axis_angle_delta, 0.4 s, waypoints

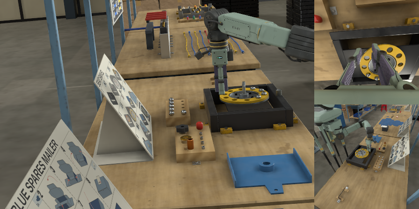R 687 -36 124, -1 0 -100, -9 -100 0, 28. Base. Camera 856 1699 614, 4 -96 -29, -100 -1 -9

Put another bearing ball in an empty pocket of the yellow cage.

position: 12.7 -0.2 -3.8; rotation: 0.04 -0.14 0.99 4.8
